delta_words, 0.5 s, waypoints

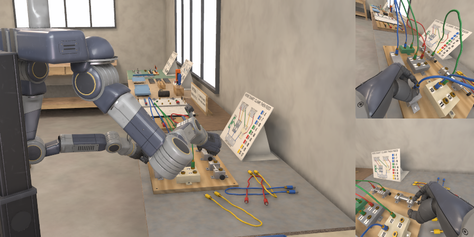R 106 491 1463, -18 68 71, 97 0 24, 14, tips 15 26 125, 15 67 125, 7 44 75, -9 40 66, -22 39 59. L -83 590 1586, 79 61 -8, -7 -4 -100, 1, tips 12 -36 124, 17 -58 125, 7 -45 63, -11 -43 56, -22 -42 51. Base. Camera 1524, 0 25 97, 100 1 0

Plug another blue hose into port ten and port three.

R away 1 tipaway 0 open 1t500500500i500500500m500500500r500500499l500500500 L left 2 down 11 tipleft 1 close 1t506466483i505532483m500500500r501500499l501501501 B500500500
